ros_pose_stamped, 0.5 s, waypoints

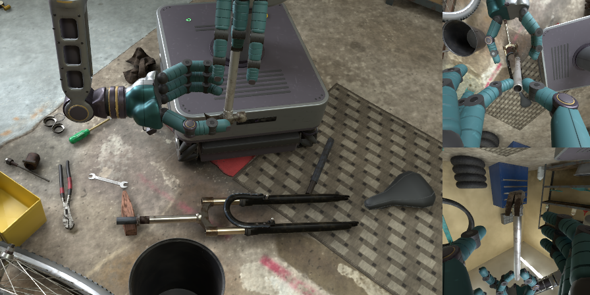R 490 -190 517, 10 100 0, -100 10 1, 135, tips 0 -89 232, 37 72 234, 0 74 235, -37 75 235. L 496 -155 722, 1 0 -100, -97 25 -1, 15, tips 0 27 232, 37 -124 232, 0 -17 234, -37 -124 232. Camera 1372 -420 1402, -62 18 -76, 20 98 7
right_pose: {position: {x: 0.4905, y: -0.1904, z: 0.5171}, orientation: {x: -0.474, y: 0.526, z: 0.476, w: 0.522}}
right_gripper: {position: 0.1349}
right_thumb: {thumb_x: 0.0000, thumb_y: -0.0887, thumb_z: 0.2324}
right_index: {index_x: 0.0368, index_y: 0.0725, index_z: 0.2345}
right_middle: {middle_x: 0.0000, middle_y: 0.0744, middle_z: 0.2346}
right_ring: {ring_x: -0.0368, ring_y: 0.0753, ring_z: 0.2347}
left_pose: {position: {x: 0.4963, y: -0.1547, z: 0.7220}, orientation: {x: -0.610, y: 0.792, z: -0.002, w: 0.002}}
left_gripper: {position: 0.0154}
left_thumb: {thumb_x: 0.0000, thumb_y: 0.0266, thumb_z: 0.2316}
left_index: {index_x: 0.0368, index_y: -0.1237, index_z: 0.2320}
left_middle: {middle_x: 0.0000, middle_y: -0.0171, middle_z: 0.2340}
left_ring: {ring_x: -0.0368, ring_y: -0.1241, ring_z: 0.2323}

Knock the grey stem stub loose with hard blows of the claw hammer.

right_pose: {position: {x: 0.4904, y: -0.1904, z: 0.5172}, orientation: {x: -0.474, y: 0.526, z: 0.476, w: 0.522}}
right_gripper: {position: 0.0957}
right_thumb: {thumb_x: 0.0000, thumb_y: -0.0692, thumb_z: 0.2324}
right_index: {index_x: 0.0369, index_y: 0.0498, index_z: 0.2345}
right_middle: {middle_x: 0.0000, middle_y: 0.0518, middle_z: 0.2347}
right_ring: {ring_x: -0.0369, ring_y: 0.0526, ring_z: 0.2347}
left_pose: {position: {x: 0.4963, y: -0.1547, z: 0.7238}, orientation: {x: -0.610, y: 0.792, z: -0.002, w: 0.002}}
left_gripper: {position: 0.0008}
left_thumb: {thumb_x: 0.0000, thumb_y: 0.0080, thumb_z: 0.2244}
left_index: {index_x: 0.0369, index_y: -0.1238, index_z: 0.2319}
left_middle: {middle_x: 0.0000, middle_y: 0.0104, middle_z: 0.2211}
left_ring: {ring_x: -0.0369, ring_y: -0.1237, ring_z: 0.2324}
